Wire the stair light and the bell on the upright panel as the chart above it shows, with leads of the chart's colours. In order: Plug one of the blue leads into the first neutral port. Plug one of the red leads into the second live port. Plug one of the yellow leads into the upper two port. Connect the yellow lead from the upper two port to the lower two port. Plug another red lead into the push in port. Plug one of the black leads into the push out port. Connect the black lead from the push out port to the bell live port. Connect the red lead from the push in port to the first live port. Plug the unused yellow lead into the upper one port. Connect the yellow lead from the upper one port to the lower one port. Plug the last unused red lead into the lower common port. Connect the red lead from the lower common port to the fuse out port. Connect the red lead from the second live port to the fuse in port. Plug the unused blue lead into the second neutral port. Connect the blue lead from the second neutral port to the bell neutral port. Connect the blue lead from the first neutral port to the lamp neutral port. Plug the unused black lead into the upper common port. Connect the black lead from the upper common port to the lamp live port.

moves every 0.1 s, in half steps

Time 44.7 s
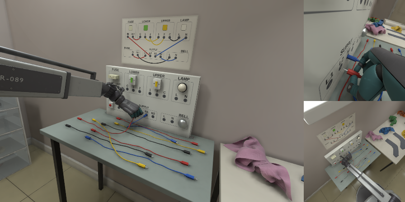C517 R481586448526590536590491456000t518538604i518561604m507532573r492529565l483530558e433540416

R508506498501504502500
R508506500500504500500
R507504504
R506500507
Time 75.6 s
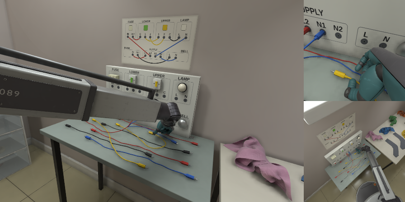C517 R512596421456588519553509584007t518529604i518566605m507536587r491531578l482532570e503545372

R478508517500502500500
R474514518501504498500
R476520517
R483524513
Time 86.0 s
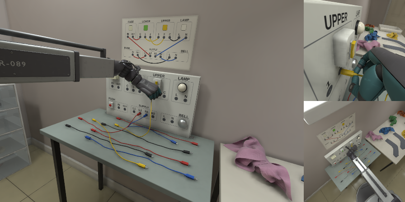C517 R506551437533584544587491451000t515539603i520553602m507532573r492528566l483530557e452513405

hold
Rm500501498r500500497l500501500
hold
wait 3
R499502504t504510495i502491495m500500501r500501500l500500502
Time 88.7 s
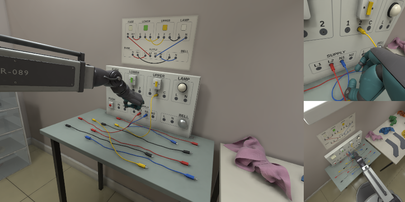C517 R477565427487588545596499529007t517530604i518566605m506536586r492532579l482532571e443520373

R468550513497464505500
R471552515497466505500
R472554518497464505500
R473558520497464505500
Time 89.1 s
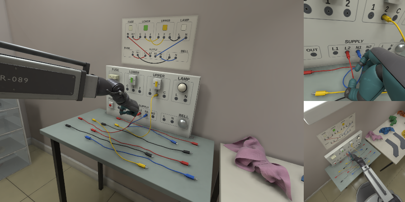C517 R469576430474589538585502553007t517530604i518566605m506536586r492532579l482532571e446529374

R473558522497464505500
R476556526497466505500
R480554524497468505500
R485546521497472505500
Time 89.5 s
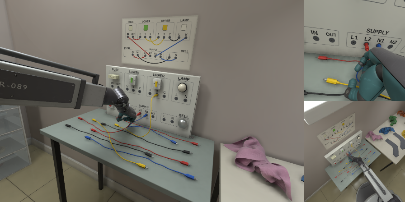C517 R463589435463588528568506573007t517530604i518566605m506536586r492532579l482532571e451538379

R488536516497476505500
R491526511499484502500
R494520508498492501500
R497512503
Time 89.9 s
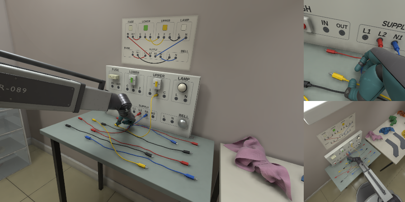C517 R461595438458588522558508581007t517530604i518566605m506536586r492532579l482532571e454543383

hold
hold
hold
hold
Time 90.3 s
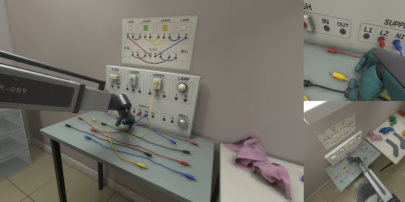C517 R460596438458588521558508581007t517530604i518566605m506536586r492532579l482532571e454544384

R493502506
R484506511
R479510512502500501500
R477514515502502501500
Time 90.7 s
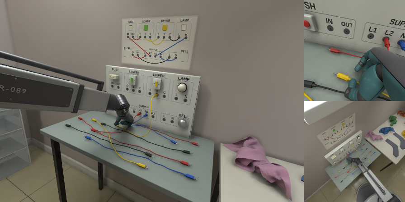C517 R457597440458588522558508581007t517530604i518566605m506536586r492532579l482532571e451545385

R479518512
R482522509
R491522507
R497518503
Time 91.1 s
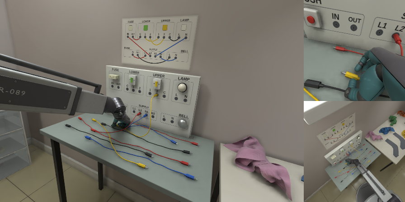C517 R453601442458588522559508580007t517530604i518566605m506536586r492532579l482532571e448549387

R501512502
R500512500t500502500i500498500
R500512500t500505500i500496500
R499512498
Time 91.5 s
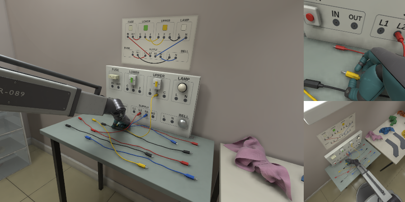C517 R453603443458588523559507580004t517531604i519563603m506536586r492532579l482532571e448550387

Rt500504500i500497502
Ri500497501
Rt499503500i500497501
Rt500500499i500500501
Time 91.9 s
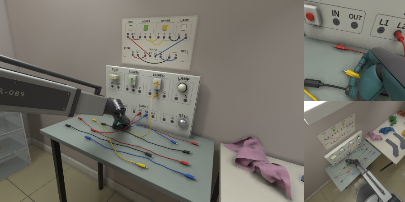C517 R453603442458588523559508580000t518534604i519558603m506536586r492532579l482532571e448550387

Rt500504498i501496499m500499498r500499497l501499498
Rt500508496i501494497m500498496r500499496l501499496
Ri501493497m500498496r500499496l502499496
Rt500508497m500498496r500499496l502499496
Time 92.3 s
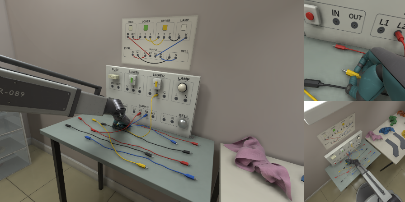C517 R453603442458588523559507580000t519536603i519558602m506535583r491531576l483531567e448550387

Ri501493497m500498496r500499496l502499496
Rm500499496r500499496l501499496
Rm500499496r500499496l501499496
R502502499t500507496m500499496r500499496l500500497
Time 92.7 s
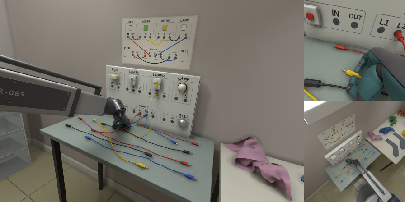C517 R453603442458588523559507580000t519536603i519558602m506533579r492530572l484530562e448550387

R502496501500500500500m500499496r500499496l500500497
R502490501m500499496r500499496
R502484499t500506497m500499496r500499496l500500498
R504478499500504500500t500503498i501495498m500500496r500500496l500501498
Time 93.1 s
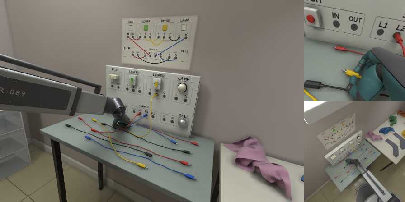C517 R453601443458588523559507580000t518536604i519558604m507532574r492529568l483530559e448549387

R506472498501508498500i501496498l500501499
R506468498502514493500m500501499l501501501
R508466498502520491500m500501501r500501498l501500502
R512462499503526489500r500501499
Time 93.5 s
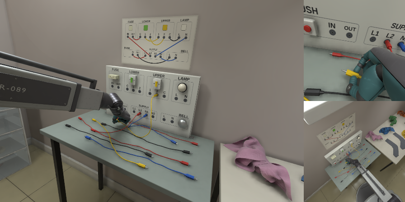C517 R455594442464589528567504574000t518536604i519559604m507533572r492529566l483531558e444543385

R516456498503532489500
R518454497503534489500i501494497m500500501l500500502
R520454496504532486500t500504498r500500498l500500501
R520454496504532486500t500505497i501493496m500500499r500500497
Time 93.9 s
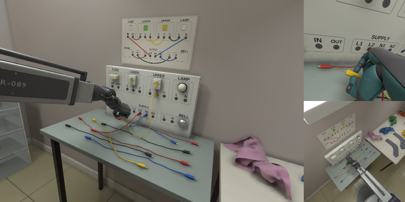C517 R459584442480591537583495556000t518536604i519559604m507533573r492530567l483531558e436536384

R520454498502534487500t500506497i501492496m500500498l501500499
R520454498502534487500t500507496i501492495
R522456498504534486500i502491495m500500498r499500497
R523456500504534486500
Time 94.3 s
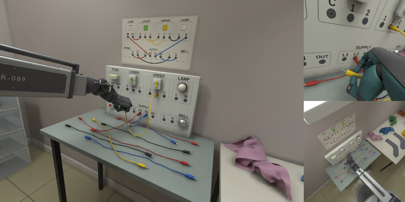C517 R463574442499591542593486533000t518536604i519558604m507533571r492529565l483531557e429529386

R523456500502534487500
R523458500502534485500
R525458501504534484500
R524460504504534486500
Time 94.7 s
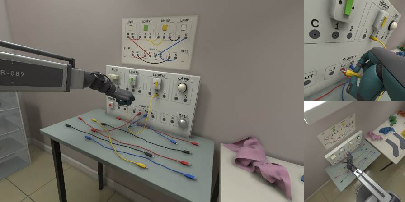C517 R469564442519589542596475509000t518536604i520558604m507533570r492529564l483531557e424525392

R524462504504534486500
R524464505502534487500
R525466507502534487500
R524470510502532487500
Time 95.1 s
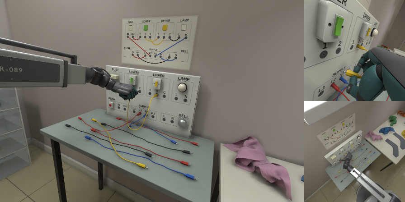C517 R474556443538585537592466483000t518536604i520558604m507533570r492529564l483531557e422522402

R520474513502530487500
R518480513503526489500
R516486514502520491500
R512492513501514496500t501505497i500494497r500500498
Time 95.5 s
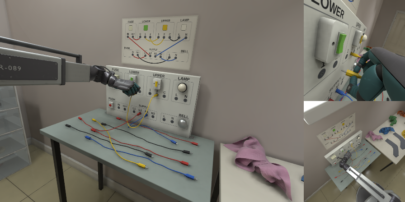C517 R478551445552580530584459465000t518536604i520558604m507533570r492529564l483531557e422522413

R510496512501510498500t501503498i500496498r500500499l500500501
R509500508m500500502l500500502
Rr499500500
Rm500500503l501500503
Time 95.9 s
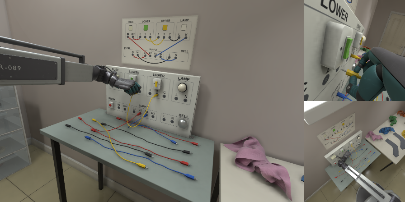C517 R480550447554579528582458461000t519536604i519559604m507533571r492529564l482530557e423522417

hold
hold
R503502503500502500500
R504502507501502498500m500500501r500501500
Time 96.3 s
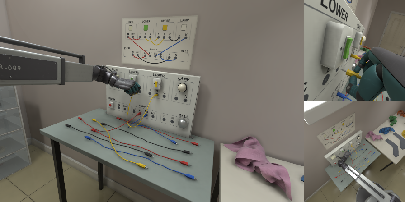C517 R480550447554579528582458461000t519536604i519559604m507533573r492529566l482530559e423522417

R505502509
R507500509
R507500509
R506500507
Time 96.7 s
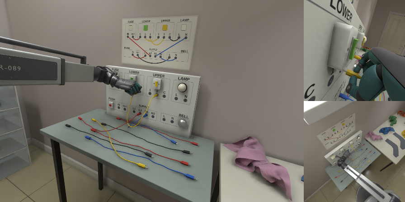C517 R480551449555579528581457460000t519536604i519559604m507533574r492530567l483530559e423523419

hold
hold
hold
R502498501t500505497i501493496r500500499
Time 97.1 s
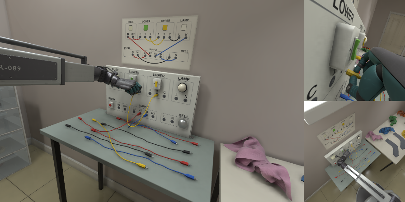C517 R481551450555579528581457460000t519536604i519559604m507533574r492530567l483530559e423523419

R503494503t500507496i502491495m500500499r500500497l501501500
R505496509m500500498r500499497l501501499
R508498512t501508496m500500497
R507500509t501509496i502490494r500499497l501500499
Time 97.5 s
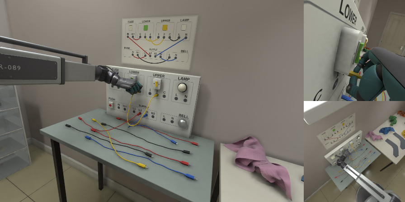C517 R481550451555579528581457460000t518536604i519558604m507533572r492529565l483531558e424522421

Rt501511495i502489493m500500498
Rt502512493i502487491
Rt502514491i502486490
Rt501512493i501489493
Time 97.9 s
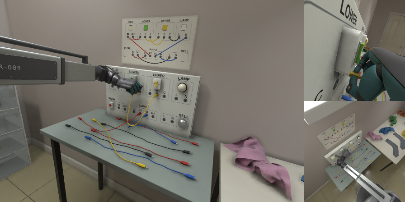C517 R481550451555579528581457460000t518536604i519557603m507533570r492529564l483531557e424522421

R503500503t500504498i501496498r500500499
Rt500499500i501500500r500500501l500500501
Ri500501500r500500501l500500501
R504502501t500498500r499500500l501500500
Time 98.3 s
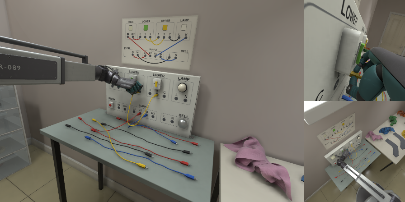C517 R481550452555579528581457460000t518535604i520559604m507533570r493529565l482531557e424522421

R503504495i501501500r500500499l501500500
R499504490t501497501i501502501
R498504484t500497500
R496504480t500502499i499499500m499504517r499503514l499502514
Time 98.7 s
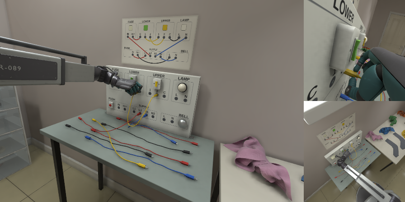C517 R481551449555579528581457460000t518532605i520561605m507533570r493529565l483531557e423522420

R498504484t500506499i499495499
R499504488
Rt500504500i500495499r499501503
R504500499i500495499
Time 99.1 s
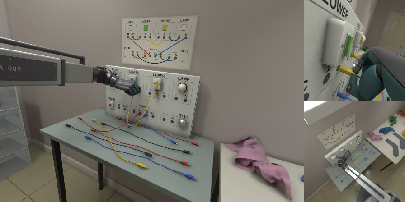C517 R480551447555579528581457460000t518538604i519556604m506536587r491532578l482532570e423523417

Rt499500500i500498499
Rt500502498i501496498m500499499r500499498l501500499
Rt501507496i502493495m501498496r500499496l501499496
R502500501t501510494i502490493l502499496
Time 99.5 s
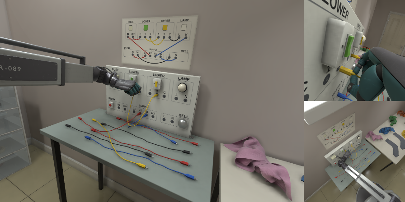C517 R480551447555579528581457460000t518538603i521554603m506535585r491531576l482532568e423523417

Rm500498496r500499496l502499496
Rt501510494i501490493m500498496r500499496l502500496
R504500505t501511494i501489493m500498496r500499496l501500496
R507500509t501512493i502488492m500499496r500499496l501499496
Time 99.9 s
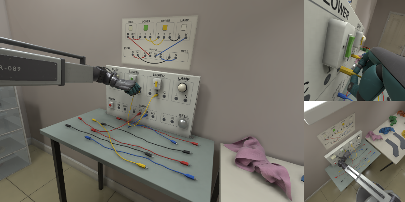C517 R480551448555579528581457460000t517539603i520554603m507533580r491530572l483531563e423523417

R507500510m500499496r500499496l501499496
R508500512m500499496r500499496l501500496
R508500514t502512493m500499496r500499496
R508502514m500499496r500499496
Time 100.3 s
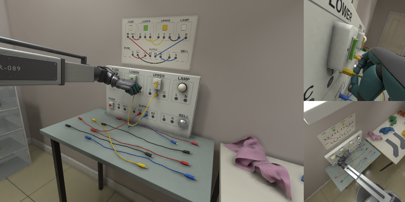C517 R481551449555578528581457460000t516539603i520554603m507532575r492529568l484531558e424523419

R506502513m500500496r500500496l500500498
R506502513
hold
Rm500501498r500500497
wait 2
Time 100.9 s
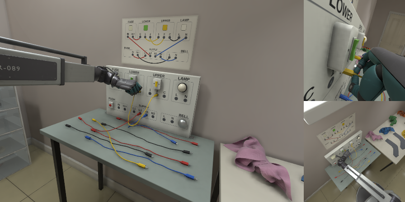C517 R481551449555578528581457460000t515539603i520554603m507533571r492528565l483531556e424523419

R501502504t503510495i502490493m500500501r500500499l500500502
R499502496t503503498i501498497m500501507r500501504l501499504
R498502494t502494502i499508501m500500510r500501506l500500508
R496500495t501492501i498511502m500502513r499503512l499501509
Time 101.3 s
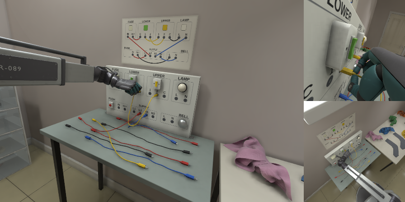C517 R481551449555578529581457460000t517538603i520556603m507533576r492529568l483530559e423523418

R493494491t500490502i498511503m499503510r499502509l499501508
R490490486t500499500i499502501m499503505
R483488478501500504500t500499500i499501500m500501502l500502506
R472490475502498508500t500497499i499503500m500501501r500500501
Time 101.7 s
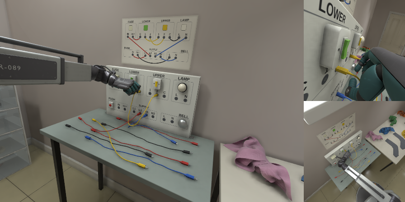C517 R478549446554579529582458460003t517532604i518564605m506536585r491531577l482531568e421521415

R459502479504496515500t500492501i499507500l500501502
R449520488507494523500t500492502i499507501m500501501l500500501
R445544505510494528500t500495500l500500501
R445566520511492532500i500502500
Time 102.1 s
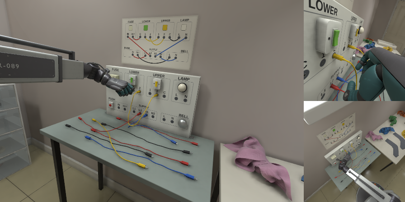C517 R466554444541585535588473462015t517524605i517572606m506536587r491531578l482532570e415519409

R450576529509492533500
R455578534509492531500
R461580538511492530500
R464580541511492530500
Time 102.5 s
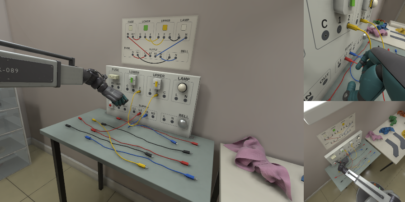C517 R455571451518588543594497466016t517524604i517572605m506537587r491531579l482532570e413527412

R468580542509492531500
R477576542508492529500
R486566537509494524500
R493552533508494521500
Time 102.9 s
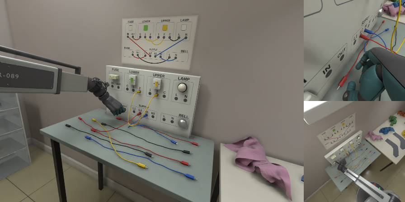C517 R448588461498587550594518471016t517524604i517572605m506537587r491531579l482532570e416536417

R499536525504496515500
R503524518502498508500
R505512509501498504500
hold
